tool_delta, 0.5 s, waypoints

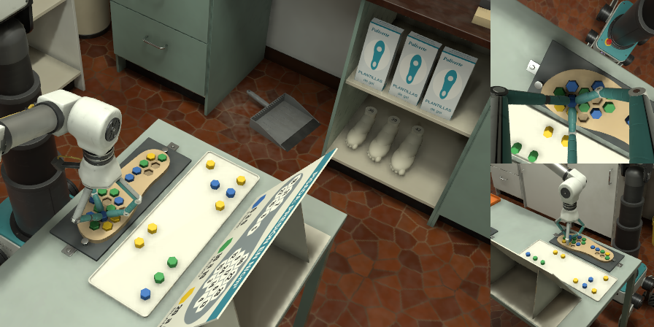R -210 1136 844, -2 100 -4, 51 4 86, 12, tips 0 -11 166, 11 6 167, -11 7 167. Camera 1143, 7 74 67, 100 -9 0

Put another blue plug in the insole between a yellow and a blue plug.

R499500503500500500488t500502499i498499499m502498499
